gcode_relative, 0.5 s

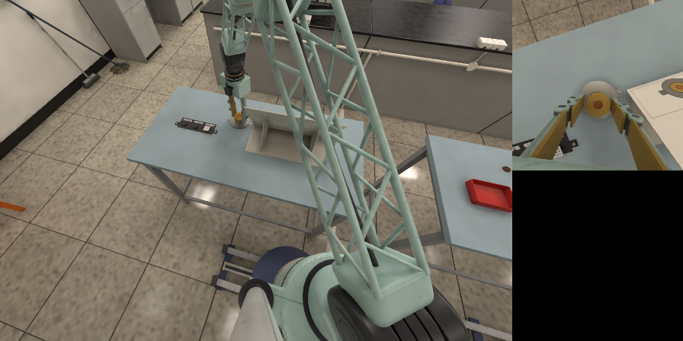R 751 526 873, 0 0 -100, -43 -90 0, 67. Base. Camera 42 228 1629, 46 13 -88, 27 -96 0

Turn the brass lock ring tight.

G91 G1 X0.3 Y0.1 Z-0.1 A0.0 B0.0 C0.4 S50.5
